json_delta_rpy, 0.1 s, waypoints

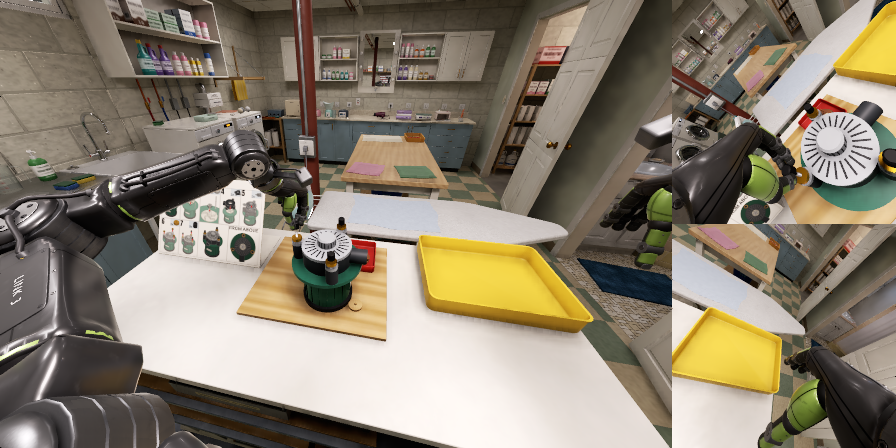R 578 -238 1209, -1 0 -100, 100 -4 -1, 96, tips 15 -12 123, 21 106 124, 4 106 125, -13 107 122, -28 104 102. L 480 355 1121, 1 4 -100, -100 -4 -1, 9, tips 15 -31 124, 24 -54 125, 7 -56 125, -10 -43 56, -22 -42 51. Base. Camera 102 42 1428, 74 39 -55, 47 -88 0

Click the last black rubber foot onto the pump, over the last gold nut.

{"right": {"position": {"x": -0.2, "y": 0.3, "z": 0.1}}, "left": {"position": {"x": -1.1, "y": -1.2, "z": -5.2}, "rotation": {"roll": 1.5, "pitch": -0.9, "yaw": -0.1}, "grip": 0.00, "thumb": {"thumb_x": 0.2, "thumb_y": -11.8, "thumb_z": -3.3}, "index": {"index_x": -1.1, "index_y": 3.9, "index_z": -0.9}, "middle": {"middle_x": -1.3, "middle_y": 7.9, "middle_z": -3.2}, "ring": {"ring_x": -0.1, "ring_y": -0.3, "ring_z": -0.1}, "little": {"little_x": 0.4, "little_y": 0.0, "little_z": -0.1}}, "base": {"forward": -0.4, "left": -0.4, "turn_left": 0.0}}
